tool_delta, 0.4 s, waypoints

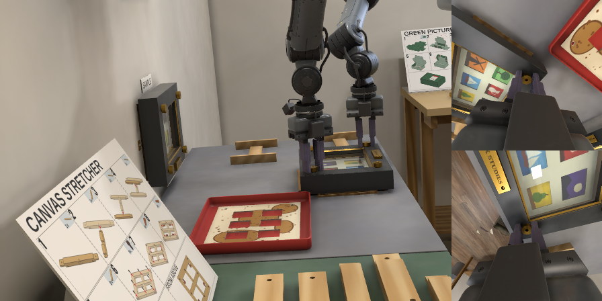R 342 402 1748, 0 100 0, -98 0 20, 21. L 171 402 1540, 0 100 0, -96 0 -29, 22. Base. Camera 1349, -2 22 98, 100 10 0

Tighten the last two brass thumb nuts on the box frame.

R500500500500501607479 L500500500500500608478 B500500500
